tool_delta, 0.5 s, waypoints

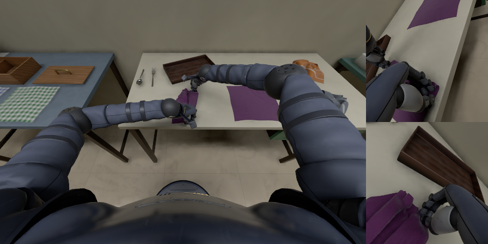R 72 548 598, 0 100 0, -21 0 98, 0, tips 15 43 123, 23 53 124, 6 53 124, -9 40 61, -21 39 55. L 33 547 355, 0 100 1, -68 1 -73, 3, tips 15 -38 125, 24 -56 126, 6 -56 125, -10 -40 66, -22 -39 59. Base. Head 0 57. Camera 1402, 0 84 54, 100 0 0

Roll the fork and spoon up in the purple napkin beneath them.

R532508503500500475500t501497502i500502501m500501501r499501501l500501501 L525478504499501475503t500500500i501497501m500495502r500500500l500500501 B500500500
